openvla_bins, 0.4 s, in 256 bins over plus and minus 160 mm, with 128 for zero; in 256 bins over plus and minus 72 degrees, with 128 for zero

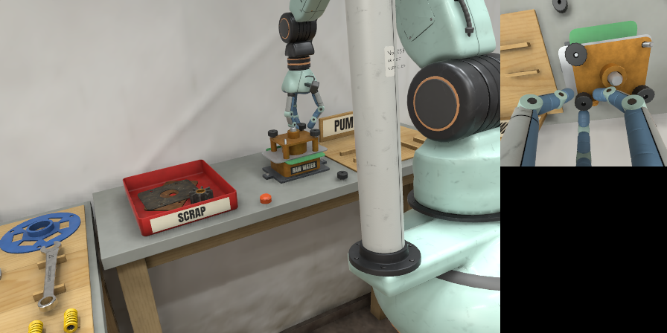R 140 -117 1033, 9 92 37, -97 -1 24, 32, tips 0 -25 146, 21 12 146, -21 12 146. Base. Camera 408, -9 -92 -38

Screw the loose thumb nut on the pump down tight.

128 128 128 120 44 94 58 128 128 128 128 128 128 128 128 128 128 128 128
